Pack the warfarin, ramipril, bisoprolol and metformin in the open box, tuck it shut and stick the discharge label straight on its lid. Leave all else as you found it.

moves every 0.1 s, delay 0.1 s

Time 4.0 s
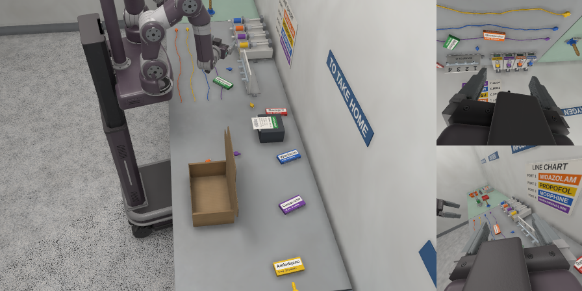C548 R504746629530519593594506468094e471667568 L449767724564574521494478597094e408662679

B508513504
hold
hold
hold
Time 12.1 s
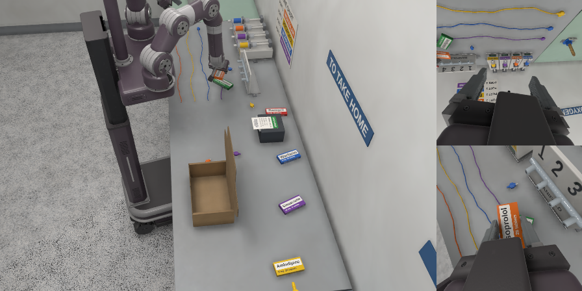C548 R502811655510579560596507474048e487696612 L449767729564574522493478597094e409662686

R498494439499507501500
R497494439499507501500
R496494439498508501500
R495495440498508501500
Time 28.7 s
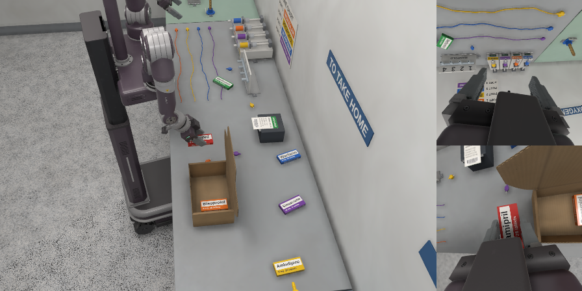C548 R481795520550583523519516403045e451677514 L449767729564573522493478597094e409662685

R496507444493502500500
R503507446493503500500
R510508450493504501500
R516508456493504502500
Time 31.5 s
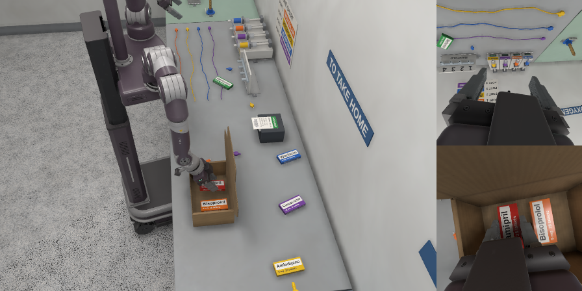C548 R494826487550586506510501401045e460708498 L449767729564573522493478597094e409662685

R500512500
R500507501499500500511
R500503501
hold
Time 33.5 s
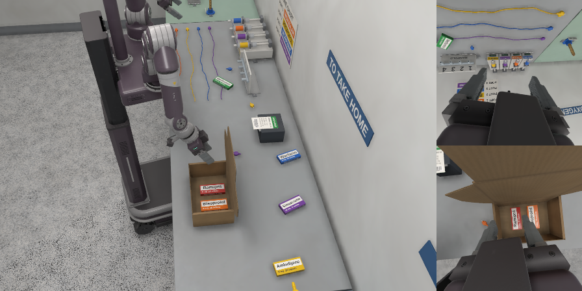C548 R490783493548587505517497402056e453672516 L449767729564573522493477597094e409662685

R506449520500497501500
R511451522500497501500
R515453524501497501503
R521458525501498501500
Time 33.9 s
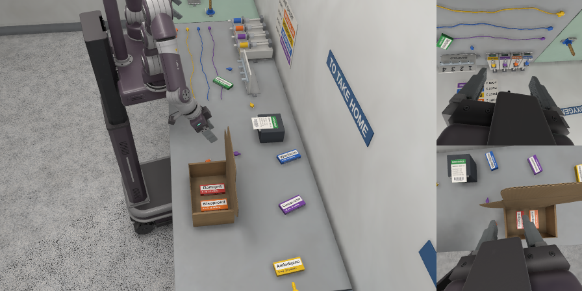C548 R493762501547588506521495402057e450658535 L449767729564573522493477597094e409662685

R527463527501498501500
R534472527501497501500
R540482527501497501500
R545495524502498501500
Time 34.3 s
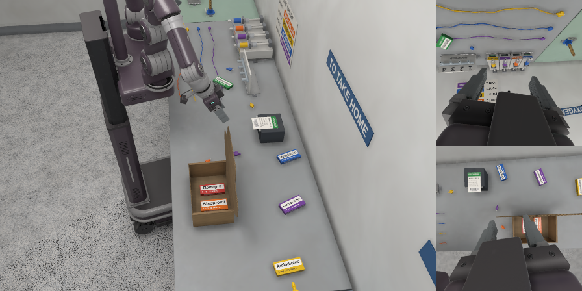C548 R505749513545589507524496403059e449652550 L449767729564573522493478597094e409662685

R546507521502498500503
R546519517502498499500
R545527514502498499500
R541533510501498499500
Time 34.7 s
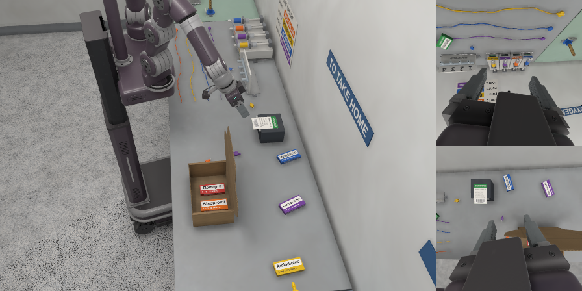C548 R521752520543590510526498403062e458654549 L449767729564573522493478597094e409662685

R539538508501498498500
R535541505501498497500
R533543503501498497500
R530544502501499497500
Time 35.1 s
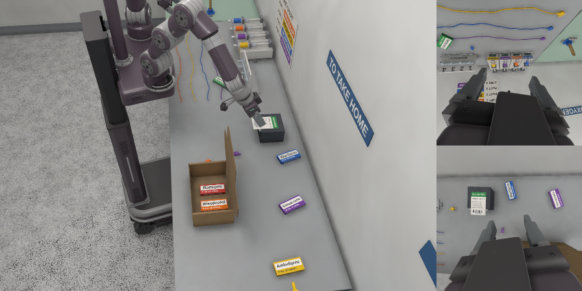C548 R539770524544589513529500404062e474664542 L449767729564574522493478597094e409662685

R529546501501499497500
R527547500501498497500
R526547499501498497500
R525548499501498496500
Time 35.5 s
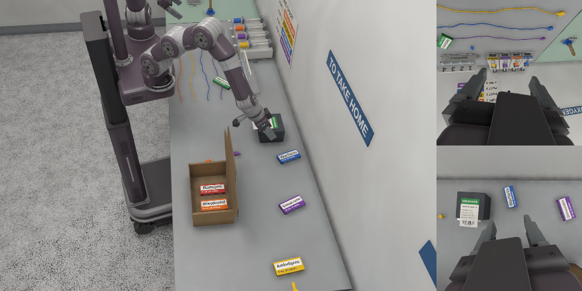C548 R551789524547587516532501405062e489679536 L449767729564574522493478597094e409662685

R524548499502497495500
R522546499502497494500
R520541499501497493500
R516532500501497493500
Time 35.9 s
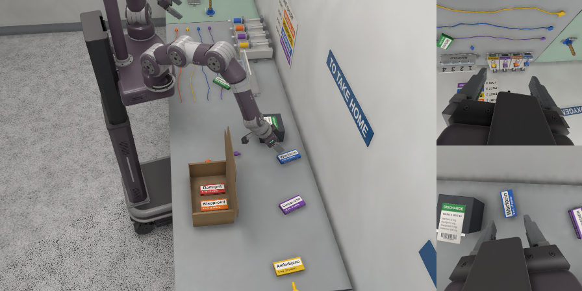C548 R561809524551583521536501407062e499699531 L449767729564574522493478597094e409662685

R510520501501498495500
R504509501500499497500
hold
hold
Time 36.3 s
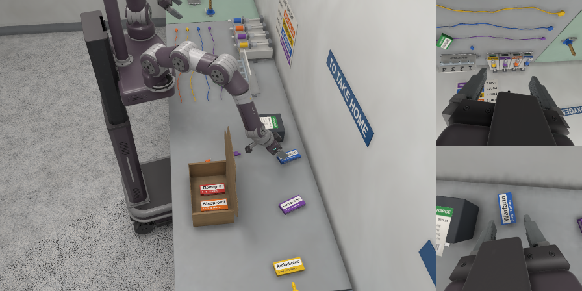C548 R565817524555580523539500408062e502711529 L449767729564574522493478597094e409662685

hold
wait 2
R499499499
hold
hold
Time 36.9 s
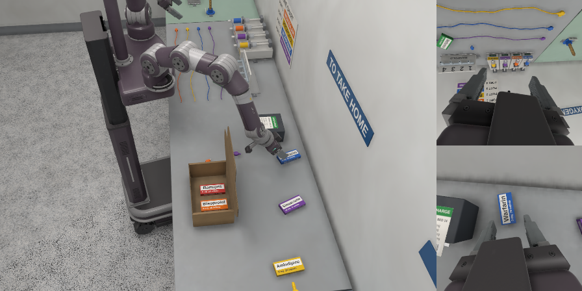C548 R566817524555580523539500408062e502711529 L449767729564574522493478597094e409662685

hold
R503503503
R507507506500500500497
R514514509
R520519512
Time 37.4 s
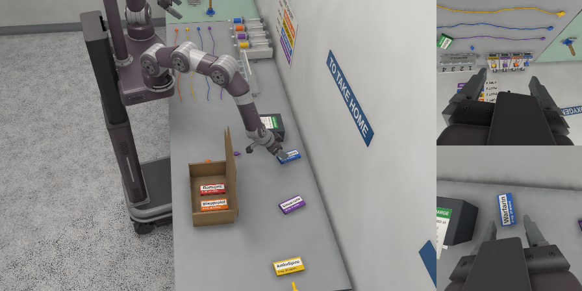C548 R567819525555580523539500408059e503713530 L449767729564574522493478597094e409662685

R520522512
R519521510500500499500
R515518508
R511514506500500499497
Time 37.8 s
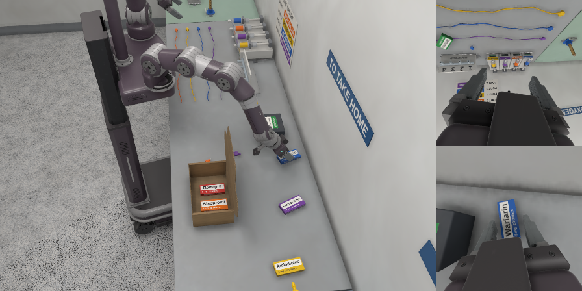C548 R575828530555580523539500408059e508724533 L449767729564574522493478597094e409662685

R506510503
R504506502500500500497
hold
R500499501500500500497
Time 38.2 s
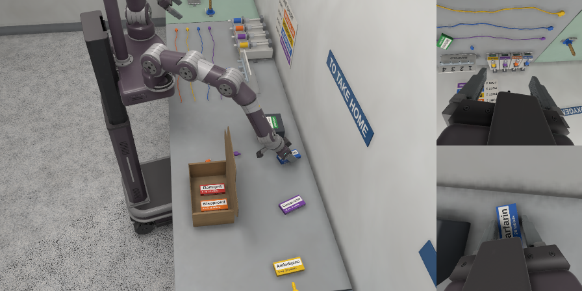C548 R579833531555580524539500408053e509731535 L449767729564574522493478597094e409662685

hold
R499499500500500499497
hold
R499499500500500500497
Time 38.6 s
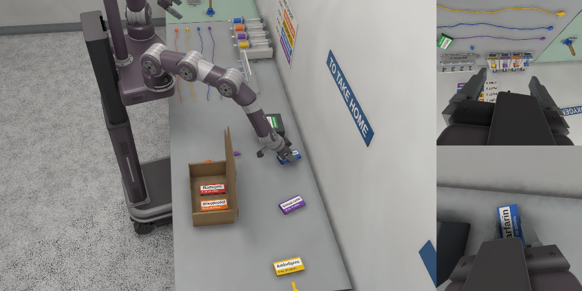C548 R579833532555580524539500408047e509731535 L449767729564574522493478597094e409662685

hold
R499499500500500500497
hold
R499498500 L499500500500501500500
R499493500500500500497 L500500500502504502500
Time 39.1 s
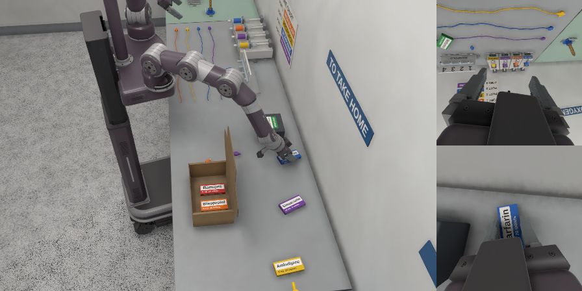C548 R579833531556580524539500408045e509731535 L449767729564574522493478597094e409662685

R498486500 L502500500504508504500
R495476499 L505500499506515507500
R490469498 L508502498508522510500
R483467496 L508504499510526513500
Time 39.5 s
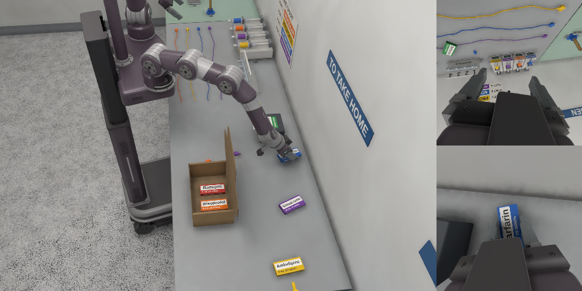C548 R579828531556580524539500408045e509726535 L451767728562576518506473596094e410662686

R478471494 L507505499511527513500
R479479494 L506505499511527514500
R485489496 L505507498511527514500
R492495497 L505508498511527513500
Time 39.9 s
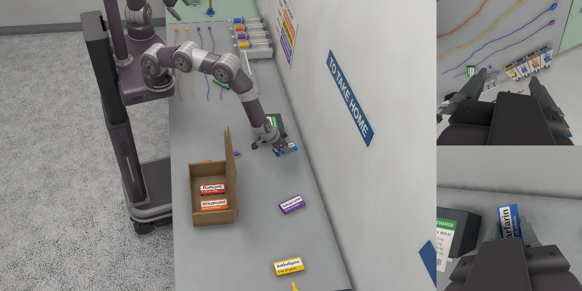C548 R572817529556580523539500408045e505712533 L454769728553584509543464583094e415661687

L505509499512527513494
L505510500512527513500
L506510501512528512497
L507510502512528511500
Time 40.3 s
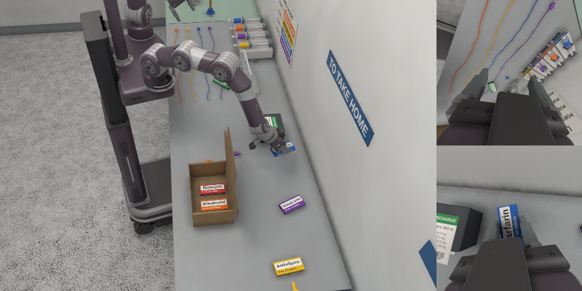C548 R570815528556580524539500408045e504711532 L457774727536593505581466547088e420662689

L508510502512528511496
L510511501512528510500
L512512500512528509497
L514512499512529508500
